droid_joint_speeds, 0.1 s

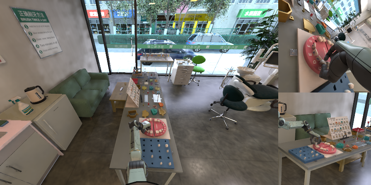R joints -10 24 61 -42 -66 56, 706 -20 19, -3 -22 -97, 78 -62 11, 9, tips 21 35 128, 24 74 131, 8 54 76, -13 52 67. Torso joints 819. Base. Head 5 36. Camera 118 7 938, 81 7 -59, 8 -100 0

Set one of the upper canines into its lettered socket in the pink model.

[0.04, -0.14, 0.52, 0.12, -0.40, -0.07, 0.85, 0.010, -0.006, -0.011, 0.000, 0.031, -0.010, 0.000, -0.010, 0.050, 0.000, -0.020, 0.040, 0.000, 0.000, 0.000, 0.00, 0.00, 0.00]
